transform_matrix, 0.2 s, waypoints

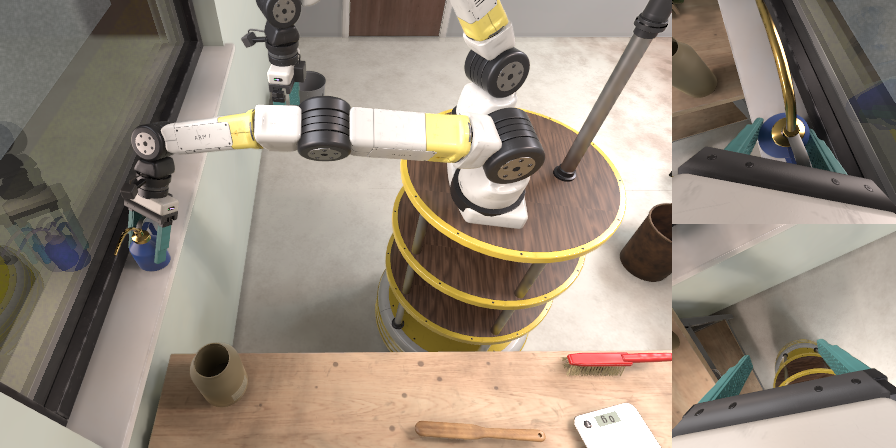R 577 76 350, 0 0 -100, 0 -100 0, 110. L 848 404 183, 18 47 -87, 93 -36 0, 70. Camera 336 904 986, 9 -62 -78, -99 -16 1
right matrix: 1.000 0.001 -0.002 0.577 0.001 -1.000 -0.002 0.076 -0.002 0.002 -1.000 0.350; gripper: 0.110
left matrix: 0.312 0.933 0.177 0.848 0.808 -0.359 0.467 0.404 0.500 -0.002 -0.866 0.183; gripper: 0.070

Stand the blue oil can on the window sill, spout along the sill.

right matrix: 1.000 0.001 -0.001 0.577 0.001 -1.000 -0.001 0.076 -0.001 0.001 -1.000 0.350
left matrix: 0.315 0.932 0.177 0.848 0.808 -0.362 0.465 0.404 0.498 -0.004 -0.867 0.182; gripper: 0.087
